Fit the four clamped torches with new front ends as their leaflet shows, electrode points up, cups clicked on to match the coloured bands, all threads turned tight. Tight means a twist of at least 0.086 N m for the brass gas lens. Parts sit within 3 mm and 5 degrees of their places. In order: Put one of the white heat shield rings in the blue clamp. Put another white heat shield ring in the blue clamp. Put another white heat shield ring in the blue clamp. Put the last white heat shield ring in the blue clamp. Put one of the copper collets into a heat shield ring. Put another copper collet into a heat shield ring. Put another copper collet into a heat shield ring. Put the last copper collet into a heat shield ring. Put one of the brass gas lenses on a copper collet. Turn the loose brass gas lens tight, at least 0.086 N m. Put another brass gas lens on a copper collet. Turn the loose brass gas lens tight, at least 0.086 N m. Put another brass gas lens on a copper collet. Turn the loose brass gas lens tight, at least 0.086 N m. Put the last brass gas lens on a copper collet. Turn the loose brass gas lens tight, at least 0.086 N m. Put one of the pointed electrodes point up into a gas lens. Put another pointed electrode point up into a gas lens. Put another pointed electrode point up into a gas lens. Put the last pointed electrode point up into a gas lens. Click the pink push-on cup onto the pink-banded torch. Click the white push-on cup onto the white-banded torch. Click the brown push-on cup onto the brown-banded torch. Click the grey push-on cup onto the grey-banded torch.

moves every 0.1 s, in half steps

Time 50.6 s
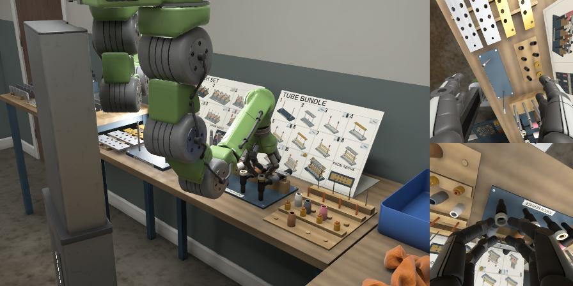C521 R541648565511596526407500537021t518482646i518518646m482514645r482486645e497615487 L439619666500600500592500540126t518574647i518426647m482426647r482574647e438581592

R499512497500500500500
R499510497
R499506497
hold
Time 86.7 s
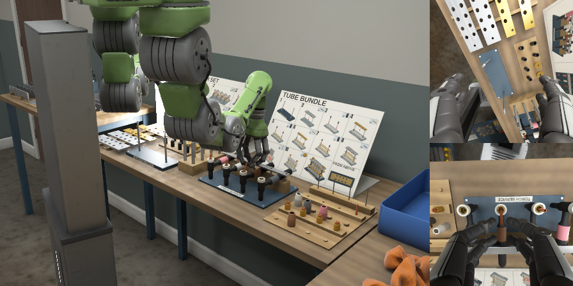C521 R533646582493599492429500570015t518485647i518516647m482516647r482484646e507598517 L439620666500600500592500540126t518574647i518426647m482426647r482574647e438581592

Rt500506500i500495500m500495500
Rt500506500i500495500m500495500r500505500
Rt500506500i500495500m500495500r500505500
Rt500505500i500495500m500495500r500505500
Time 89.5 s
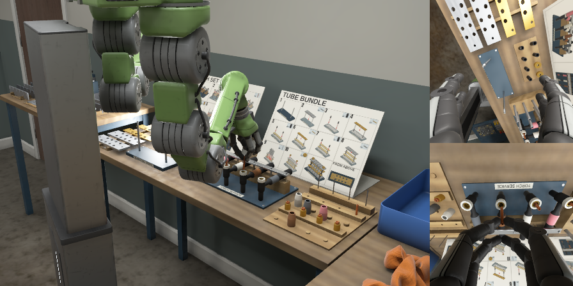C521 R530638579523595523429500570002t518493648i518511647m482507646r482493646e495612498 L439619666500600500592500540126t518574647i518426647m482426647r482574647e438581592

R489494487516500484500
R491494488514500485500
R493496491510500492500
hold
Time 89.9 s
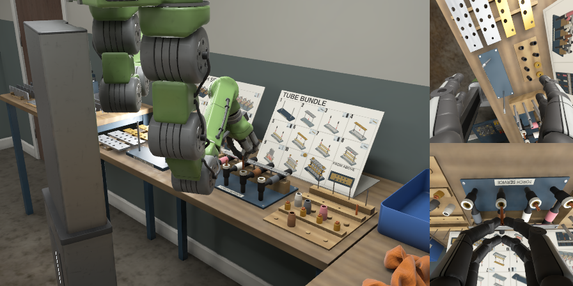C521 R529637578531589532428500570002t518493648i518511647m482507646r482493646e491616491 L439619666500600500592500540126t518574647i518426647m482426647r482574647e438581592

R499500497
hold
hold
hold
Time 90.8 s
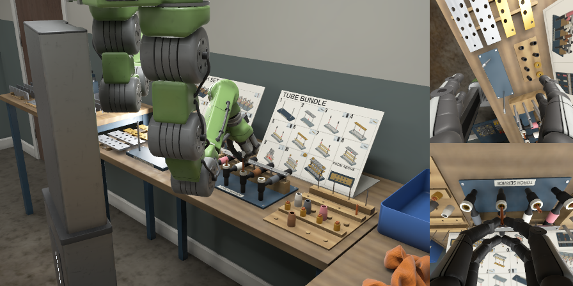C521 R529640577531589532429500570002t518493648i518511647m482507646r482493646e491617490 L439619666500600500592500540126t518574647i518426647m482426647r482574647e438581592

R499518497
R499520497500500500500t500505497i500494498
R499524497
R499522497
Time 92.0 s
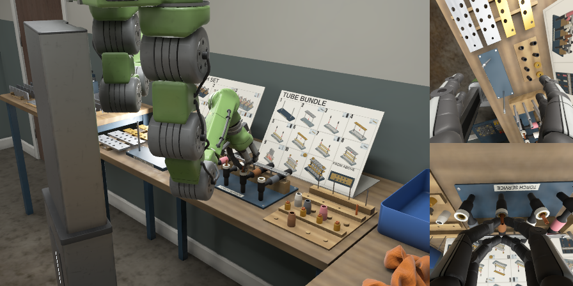C521 R529646577531590532429500570004t518492647i518512648m482507646r482492646e491618488 L439619666500600500592500540126t518574647i518426647m482426647r482574647e438581592

Rt500498500i500502500m500502500r500498500
Rt500498500i500503500m500503500r500497500
Rt500494499i500505499m500506500r500494500
Rt500493499m500507500r500494500
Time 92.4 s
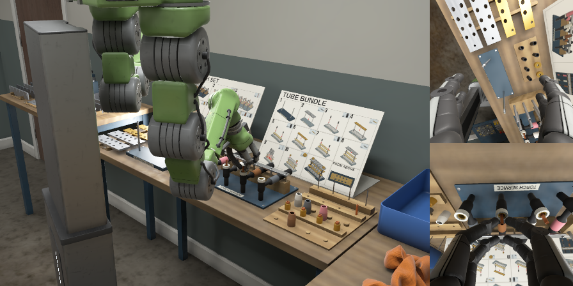C521 R529646577531590532429500570012t518488647i518516647m482512646r482488646e491618488 L439619666500600500592500540126t518574647i518426647m482426647r482574647e438581592

Ri500502500r500495501
hold
hold
Rr500499500
R499494497
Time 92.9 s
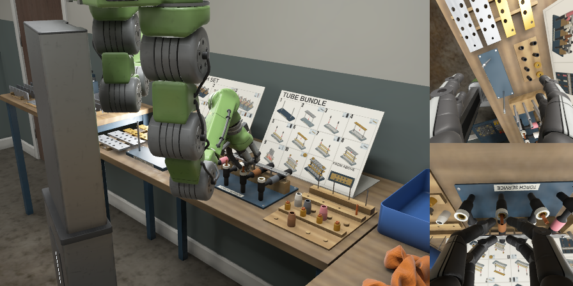C521 R529646577531590532429500570017t518484646i518517647m482516646r482484647e491618488 L439619666500600500592500540126t518574647i518426647m482426647r482574647e438581592

R499476497
R503454495i500500499
R520440486
R542440476
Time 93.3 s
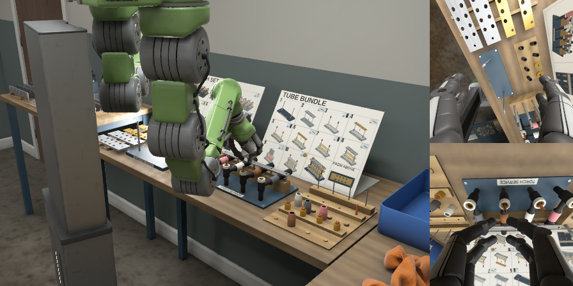C521 R532637576531590532428499570017t518484646i518517646m482516646r482484647e492616490 L439620666500600500592500540126t518574647i518426647m482426647r482574647e438581592

R576462462497500501500
R602488449496500502500
R615504443495502504500
R618508442496502502500
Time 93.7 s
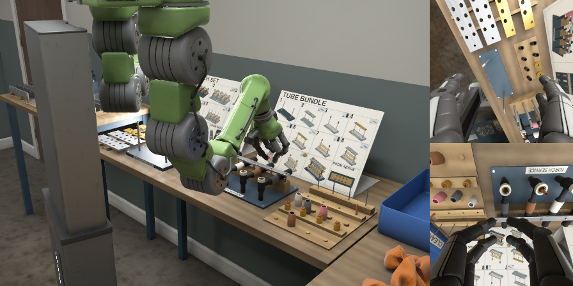C521 R549634568529591530429499570017t518484646i518517646m482516646r482484647e498615490 L439619666500600500592500540126t518574647i518426647m482426647r482574647e438581592

R616508441496500502500
R616506441496500502500
R616506441
R616506441497500501500
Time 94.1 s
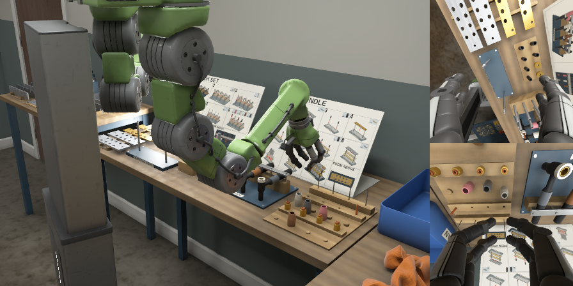C521 R574636556527592528428499570017t518484646i518517646m482516646r482484647e508613489 L439619666500600500592500540126t518574647i518426647m482426647r482574647e438581592

R616508438496500502500
R616508441
R613514444496502502500
R603522447495502501500
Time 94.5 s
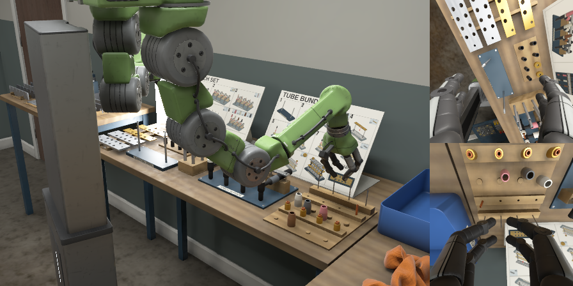C521 R600639543524594525429499570017t518484646i518517646m482516646r482484647e521608490 L439619666500600500592500540126t518574647i518426647m482426647r482574647e438581592

R581540457
R555556470
R528558484
R510548492501500498500
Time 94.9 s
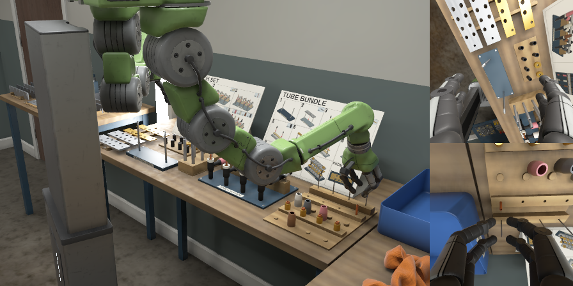C521 R611650538524594524429500570017t518484646i518517646m482516646r482484647e528606488 L439619666500600500592500540126t518574647i518426647m482426647r482574647e438581592

R499530497
R497518498
hold
R498502499
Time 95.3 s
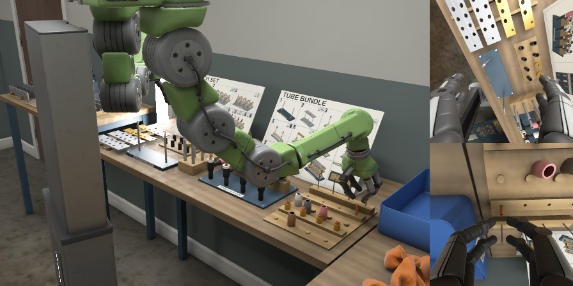C521 R611653538524594525429500570017t518484646i518517646m482516646r482484647e528607488 L439619666500600500592500540126t518574647i518426647m482426647r482574647e438581592

hold
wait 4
R498514499
R498530499
R499534497
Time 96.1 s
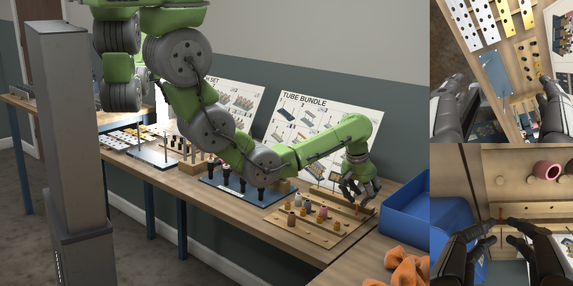C521 R611657538524594524429500570017t518484646i518517646m482516646r482484647e527607488 L439619666500600500592500540126t518574647i518426647m482426647r482574647e438581592

R499526497
R499516497
hold
hold
Rt500502500i500498500m500498500r500503500
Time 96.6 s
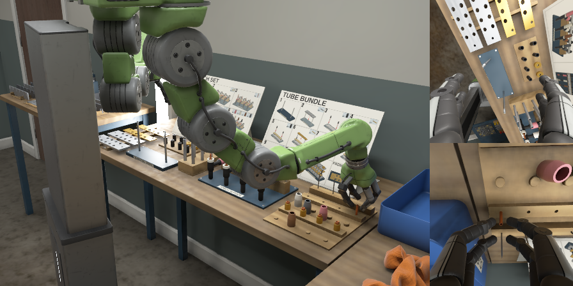C521 R611660538524594525429500570017t518484646i518517646m482516646r482484647e527608488 L439619666500600500592500540126t518574647i518426647m482426647r482574647e438581592

Rt500504500i500496500m500496500r500505500
Rr500505500
Rt500504500i500496500m500496500r500505500
Rt500504500i500496500m500496500r500505500
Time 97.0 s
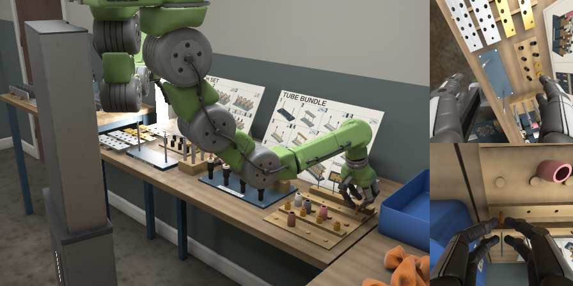C521 R611660538524594525429500570008t518488646i518512646m482511646r482490647e527608488 L439619666500600500592500540126t518574647i518426647m482426647r482574647e438581592

Rt500504500i500496500m500496500r500505500
Rt500504500i500496500m500496500r500505500
Rt500499500i500501500m500496500r500504500
Rm500496500
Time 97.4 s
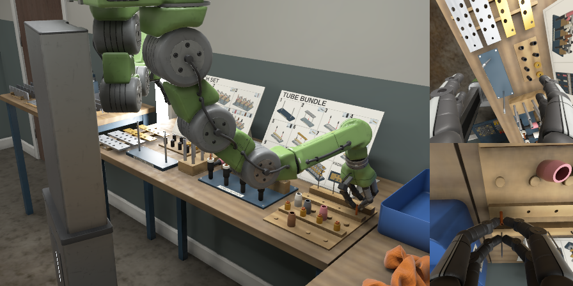C521 R611660538524594525429500570005t518490647i518511647m482508647r482494647e527608488 L439619666500600500592500540126t518574647i518426647m482426647r482574647e438581592

Rt500503499i500496498m500498499r500504498
Ri500494498m500497498
Ri500495499
hold
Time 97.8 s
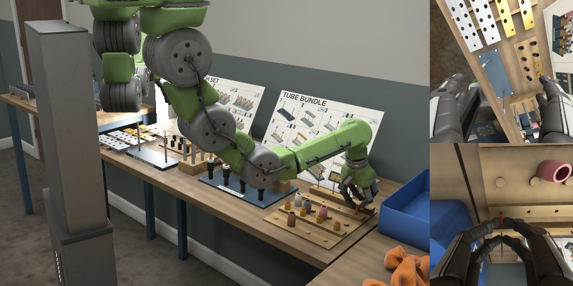C521 R611660538524594525429500570003t518491647i518510646m482508646r482495647e527608488 L439619666500600500592500540126t518574647i518426647m482426647r482574647e438581592

hold
R499480497
R499460497
R499448497
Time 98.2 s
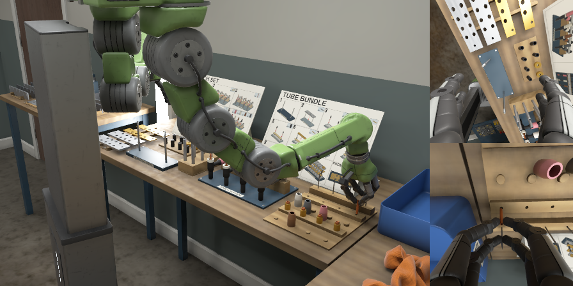C521 R611655538524594525429500570003t518491647i518510647m482508646r482495646e527607488 L439619666500600500592500540126t518574647i518426647m482426647r482574647e438581592

R497448498
R497444498
R492442502
R474440508
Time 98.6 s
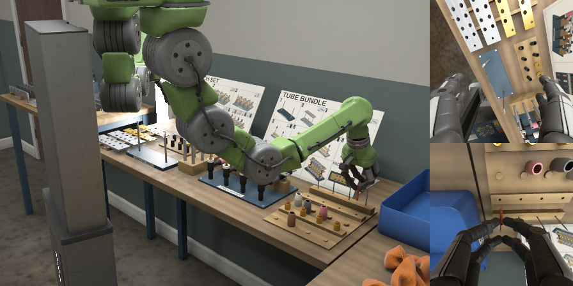C521 R610645538524594525429500570003t518491647i518510647m482508646r482495646e528606489 L439619666500600500592500540126t518574647i518426647m482426647r482574647e438581592

R453442516
R424458527
R399476538
R385492541
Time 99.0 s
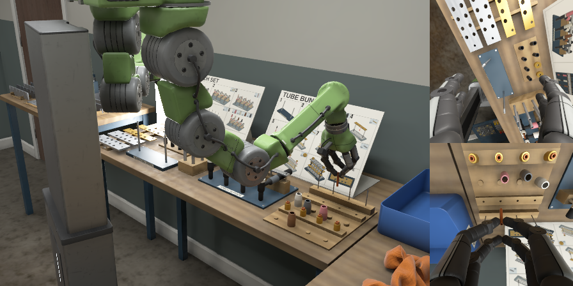C521 R593636545525594525429500570003t518491647i518510647m482508646r482495646e521608490 L439619666500600500592500540126t518574647i518426647m482426647r482574647e438581592

R381496543
R381498543
R381498543
R381498543
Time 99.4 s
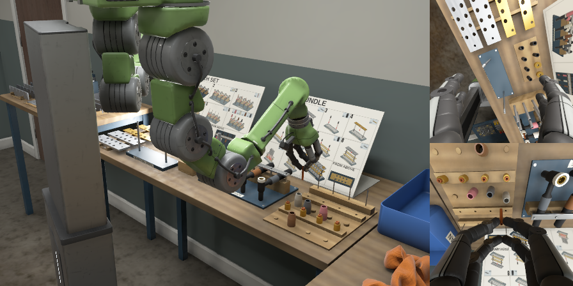C521 R572636553525594525429501570003t518491647i518510647m482508646r482495646e508612489 L439619666500600500592500540126t518574647i518426647m482426647r482574647e438581592

R381496543
R384496543
R393498539
R422508526
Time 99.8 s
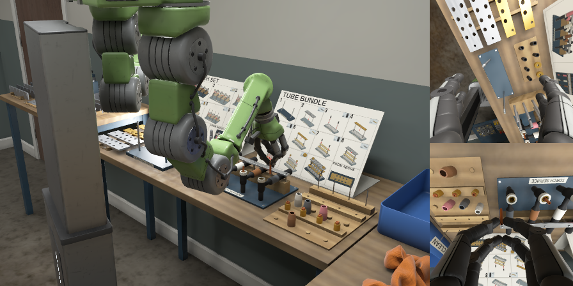C521 R549635562525594524429501570003t518491647i518510647m482508646r482495646e498614489 L439619666500600500592500540126t518574647i518426647m482426647r482574647e438581592

R454518515
R481518505
R493508500
R497502498
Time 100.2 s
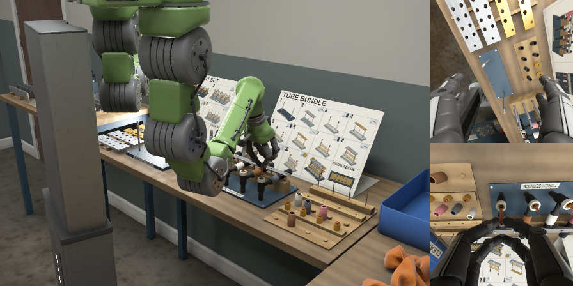C521 R543638565524594525429500570003t518491647i518510647m482508646r482495646e496615488 L439619666500600500592500540126t518574647i518426647m482426647r482574647e438581592

hold
hold
hold
hold
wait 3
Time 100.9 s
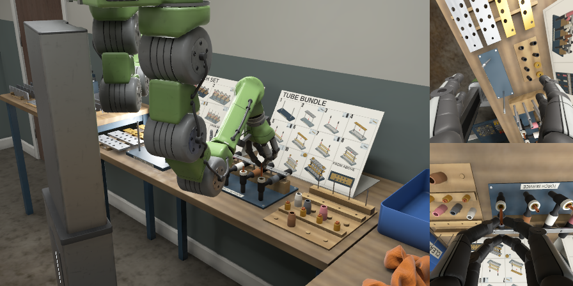C521 R543638565524594525429500570003t518491647i518510647m482508646r482495646e496615488 L439619666500600500592500540126t518574647i518426647m482426647r482574647e438581592

R500504496
R499508495503500499500
R499512495
R500514496502500501500
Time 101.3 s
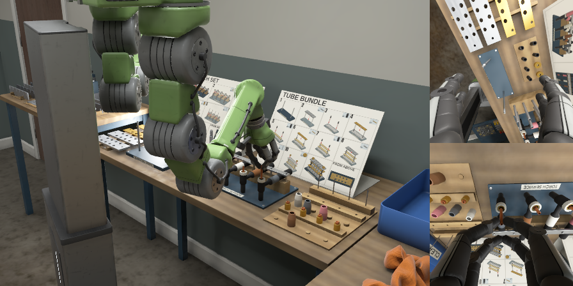C521 R543640564524594526429499570003t518491647i518510647m482508646r482495646e495616487 L439619666500600500592500540126t518574647i518426647m482426647r482574647e438581592

R499518497
R499522497
R499524497
R499524497
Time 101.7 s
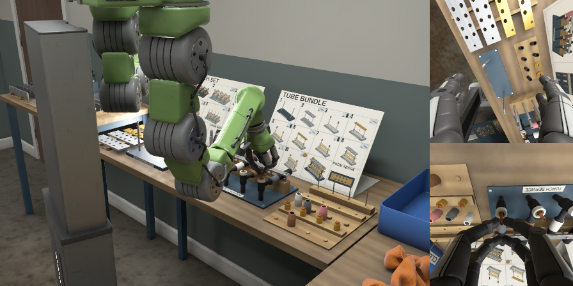C521 R543645564524594526429499570003t518491647i518510647m482508646r482495646e495617486 L439620666500600500592500540126t518574647i518426647m482426647r482574647e438581592

R499514497
hold
hold
hold
Rt500501499i500498499m500499499r500502499
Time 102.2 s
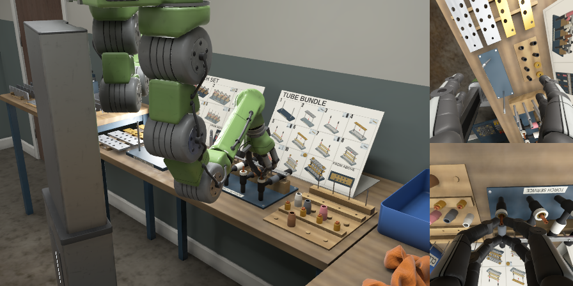C521 R543646564524594526429499570003t518491647i518510647m482508646r482495646e495617485 L439619666500600500592500540126t518574647i518426647m482426647r482574647e438581592

Rt500501500i500499500m500499500r500501500
Rt500499500i500501500m500501500r500499500
Rt500498500i500502500m500502500r500498500
Rt500497500i500503500m500502500r500497500
Rt500497500i500503500m500503500r500497500
